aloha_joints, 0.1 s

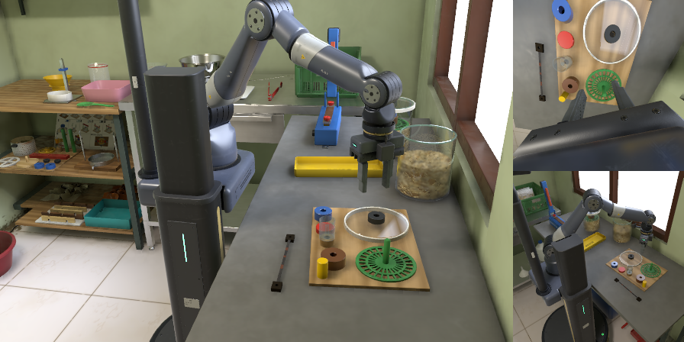R joints 119 48 60 0 73 29, -211 -489 183, 1 1 -100, 53 -85 0, 50. Torso joints 574. Base. Camera -1236 -492 681, 88 24 -41, 25 -97 -5
[2.078, 0.831, 1.046, 0.008, 1.275, 0.503, 0.45, 0.574, 0.000, 0.000, 0.000]

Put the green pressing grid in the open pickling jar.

[2.098, 0.913, 0.962, 0.002, 1.276, 0.730, 0.45, 0.574, 0.000, 0.000, 0.001]
